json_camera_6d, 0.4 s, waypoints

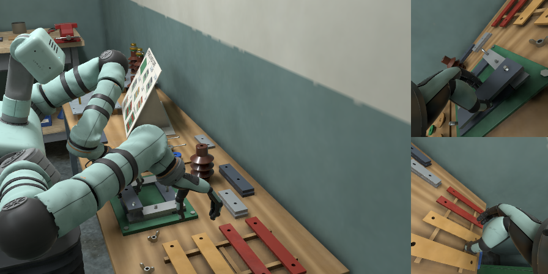R -18 170 967, 2 92 40, 99 -6 10, 53, tips 12 6 104, 18 72 105, 4 73 105. L -218 156 1241, 2 90 43, -92 18 -34, 34, tips 14 -16 104, 18 -62 105, 4 -62 105. Base. Camera 1493, -2 -92 -40
{"right": {"position": [-0.018, 0.170, 0.967], "rotation": [-0.120, -0.396, 0.910, 0.993, -0.063, 0.103], "gripper": 0.053, "thumb": [0.012, 0.006, 0.104], "index": [0.018, 0.072, 0.105], "middle": [0.004, 0.073, 0.105]}, "left": {"position": [-0.218, 0.156, 1.241], "rotation": [0.381, 0.392, -0.837, -0.924, 0.181, -0.336], "gripper": 0.034, "thumb": [0.014, -0.016, 0.104], "index": [0.018, -0.062, 0.105], "middle": [0.004, -0.062, 0.105]}, "base": [0.000, 0.000, 0.000]}

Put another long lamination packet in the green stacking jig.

{"right": {"position": [-0.018, 0.170, 0.967], "rotation": [-0.120, -0.395, 0.911, 0.993, -0.063, 0.103], "gripper": 0.054, "thumb": [0.012, 0.006, 0.105], "index": [0.017, 0.072, 0.105], "middle": [0.004, 0.073, 0.105]}, "left": {"position": [-0.218, 0.159, 1.242], "rotation": [0.369, 0.395, -0.841, -0.929, 0.176, -0.325], "gripper": 0.019, "thumb": [0.015, -0.043, 0.096], "index": [0.017, -0.043, 0.100], "middle": [0.004, -0.053, 0.103]}, "base": [0.000, 0.000, 0.000]}
